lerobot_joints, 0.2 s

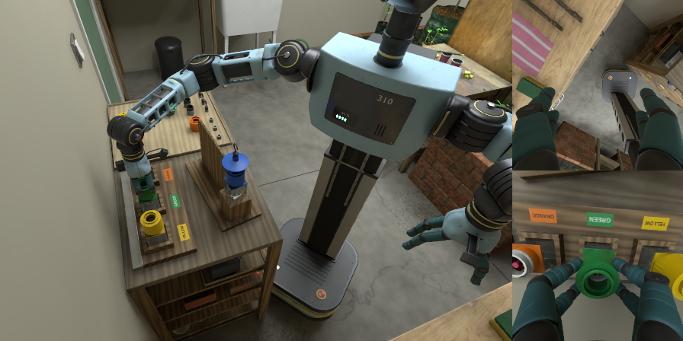R joints 41 68 -44 78 -106 85 125, 468 -496 959, 0 0 -100, 53 85 0, 38, tips 19 -27 130, 19 27 131, -19 27 130, -19 -27 131. L joints 91 80 -73 133 -78 103 -36, 341 277 1153, 0 0 -100, 0 -100 0, 112, tips 19 66 131, 19 -66 131, -19 -66 131, -19 66 131. Torso joints 802. Base. Camera 812 89 1708, -59 -33 -74, -54 84 5
{"right_j1.pos": 40.7, "right_j2.pos": 68.4, "right_j3.pos": -44.3, "right_j4.pos": 77.7, "right_j5.pos": -105.8, "right_j6.pos": 85.2, "right_j7.pos": 124.8, "right_grip.pos": 34, "right_thumb_x.pos": 18.7, "right_thumb_y.pos": -27.1, "right_thumb_z.pos": 130.5, "right_index_x.pos": 18.6, "right_index_y.pos": 27.0, "right_index_z.pos": 130.6, "right_middle_x.pos": -18.6, "right_middle_y.pos": 27.3, "right_middle_z.pos": 130.5, "right_ring_x.pos": -18.6, "right_ring_y.pos": -27.3, "right_ring_z.pos": 131.0, "left_j1.pos": 90.5, "left_j2.pos": 79.9, "left_j3.pos": -72.6, "left_j4.pos": 132.8, "left_j5.pos": -77.5, "left_j6.pos": 103.1, "left_j7.pos": -35.7, "left_grip.pos": 100, "left_thumb_x.pos": 18.6, "left_thumb_y.pos": 66.1, "left_thumb_z.pos": 131.0, "left_index_x.pos": 18.6, "left_index_y.pos": -66.1, "left_index_z.pos": 131.0, "left_middle_x.pos": -18.6, "left_middle_y.pos": -66.1, "left_middle_z.pos": 131.0, "left_ring_x.pos": -18.6, "left_ring_y.pos": 66.1, "left_ring_z.pos": 131.0, "t1.pos": 802.0, "forward.pos": 0.0, "left.pos": 0.0, "turn_left.pos": 0.0}

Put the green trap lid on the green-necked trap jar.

{"right_j1.pos": 39.7, "right_j2.pos": 68.2, "right_j3.pos": -42.9, "right_j4.pos": 77.6, "right_j5.pos": -105.9, "right_j6.pos": 85.2, "right_j7.pos": 147.6, "right_grip.pos": 35, "right_thumb_x.pos": 18.7, "right_thumb_y.pos": -29.1, "right_thumb_z.pos": 130.5, "right_index_x.pos": 18.6, "right_index_y.pos": 29.1, "right_index_z.pos": 130.6, "right_middle_x.pos": -18.6, "right_middle_y.pos": 29.4, "right_middle_z.pos": 130.5, "right_ring_x.pos": -18.6, "right_ring_y.pos": -29.3, "right_ring_z.pos": 131.0, "left_j1.pos": 90.5, "left_j2.pos": 79.9, "left_j3.pos": -72.5, "left_j4.pos": 132.8, "left_j5.pos": -77.5, "left_j6.pos": 103.1, "left_j7.pos": -35.6, "left_grip.pos": 100, "left_thumb_x.pos": 18.6, "left_thumb_y.pos": 66.1, "left_thumb_z.pos": 131.0, "left_index_x.pos": 18.6, "left_index_y.pos": -66.1, "left_index_z.pos": 131.0, "left_middle_x.pos": -18.6, "left_middle_y.pos": -66.1, "left_middle_z.pos": 131.0, "left_ring_x.pos": -18.6, "left_ring_y.pos": 66.2, "left_ring_z.pos": 131.0, "t1.pos": 802.0, "forward.pos": 0.1, "left.pos": 0.0, "turn_left.pos": 0.0}
